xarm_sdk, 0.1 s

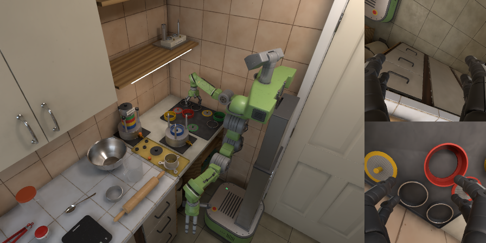R 620 -226 108, -1 0 -100, 73 68 -1, 95, tips 18 -56 147, 18 55 147, -18 55 147, -18 -55 147. L 78 637 100, 0 0 -100, -45 89 0, 126, tips 18 74 147, 18 -74 147, -18 -74 147, -18 74 147. Base. Camera -210 1144 1221, 44 -64 -63, -82 -57 0
right.set_servo_cartesian([620.0, -225.9, 108.1, -179.6, -0.6, 132.7])
right.set_gripper_position(640)
right.move_thumb(18.4, -55.5, 146.5)
right.move_index(18.4, 55.5, 146.8)
right.move_middle(-18.4, 55.1, 146.7)
right.move_ring(-18.4, -55.0, 146.8)
left.set_servo_cartesian([77.5, 637.5, 100.1, -180.0, -0.2, -153.0])
left.set_gripper_position(850)
left.move_thumb(18.4, 74.0, 146.6)
left.move_index(18.4, -74.1, 146.5)
left.move_middle(-18.4, -74.1, 146.5)
left.move_ring(-18.4, 74.1, 146.5)
base.move(0.0, 0.0, 0.0)

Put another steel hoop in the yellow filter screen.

right.set_servo_cartesian([630.2, -270.3, 82.8, -180.0, -0.1, 127.6])
right.set_gripper_position(642)
right.move_thumb(18.4, -55.7, 146.5)
right.move_middle(-18.4, 55.5, 146.7)
right.move_ring(-18.4, -55.4, 146.8)
left.set_servo_cartesian([77.4, 637.6, 100.1, -180.0, -0.1, -153.0])
base.move(-0.1, 0.1, 0.0)
